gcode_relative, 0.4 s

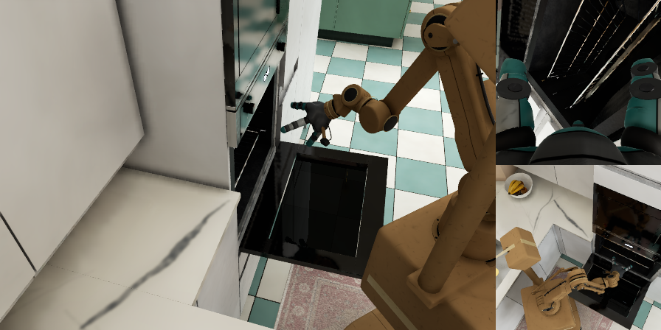R 617 127 44, 55 54 -63, 45 45 77, 133, tips 0 -80 120, 70 40 119, -70 40 120. Camera -274 791 874, 65 -35 -68, -47 -88 0

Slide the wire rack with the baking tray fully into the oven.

G91 G1 X-29.3 Y-29.0 Z21.7 A-2.3 B2.6 C0.0 S132.8
